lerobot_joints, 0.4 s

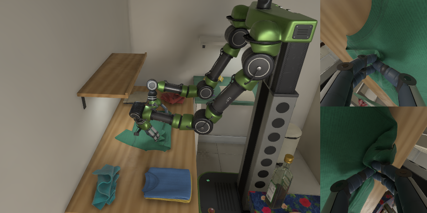R joints -4 18 84 18 -102 167, 489 -153 31, -62 0 -79, -70 -46 55, 0, tips 0 -8 145, 12 4 147, -12 3 146. L joints -8 25 74 25 -99 159, 526 99 36, -59 1 -81, 60 -66 -45, 0, tips 0 7 145, 12 -3 147, -12 -2 146. Torso joints 610. Base. Camera 395 1179 891, 8 -86 -51, -100 -9 -1
{"right_j1.pos": -4.1, "right_j2.pos": 18.4, "right_j3.pos": 84.3, "right_j4.pos": 17.8, "right_j5.pos": -102.2, "right_j6.pos": 166.6, "right_grip.pos": 0, "right_thumb_x.pos": 0.0, "right_thumb_y.pos": -7.9, "right_thumb_z.pos": 144.8, "right_index_x.pos": 11.5, "right_index_y.pos": 3.8, "right_index_z.pos": 146.6, "right_middle_x.pos": -11.5, "right_middle_y.pos": 3.1, "right_middle_z.pos": 146.3, "left_j1.pos": -8.3, "left_j2.pos": 25.2, "left_j3.pos": 74.5, "left_j4.pos": 25.3, "left_j5.pos": -98.8, "left_j6.pos": 159.0, "left_grip.pos": 0, "left_thumb_x.pos": 0.0, "left_thumb_y.pos": 7.2, "left_thumb_z.pos": 144.8, "left_index_x.pos": 11.5, "left_index_y.pos": -3.0, "left_index_z.pos": 147.1, "left_middle_x.pos": -11.5, "left_middle_y.pos": -2.4, "left_middle_z.pos": 145.9, "t1.pos": 610.2, "forward.pos": 0.0, "left.pos": 0.0, "turn_left.pos": 0.0}

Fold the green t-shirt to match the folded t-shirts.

{"right_j1.pos": -4.0, "right_j2.pos": 18.4, "right_j3.pos": 84.3, "right_j4.pos": 17.9, "right_j5.pos": -102.3, "right_j6.pos": 166.5, "right_grip.pos": 15, "right_thumb_x.pos": 0.0, "right_thumb_y.pos": -19.7, "right_thumb_z.pos": 144.9, "right_index_x.pos": 11.5, "right_index_y.pos": 18.6, "right_index_z.pos": 146.0, "right_middle_x.pos": -11.5, "right_middle_y.pos": 18.9, "right_middle_z.pos": 146.4, "left_j1.pos": -8.3, "left_j2.pos": 25.2, "left_j3.pos": 74.5, "left_j4.pos": 25.3, "left_j5.pos": -98.8, "left_j6.pos": 159.0, "left_grip.pos": 15, "left_thumb_x.pos": 0.0, "left_thumb_y.pos": 20.0, "left_thumb_z.pos": 145.7, "left_index_x.pos": 11.5, "left_index_y.pos": -18.3, "left_index_z.pos": 147.2, "left_middle_x.pos": -11.5, "left_middle_y.pos": -18.9, "left_middle_z.pos": 147.0, "t1.pos": 610.2, "forward.pos": 0.1, "left.pos": 0.0, "turn_left.pos": 0.0}
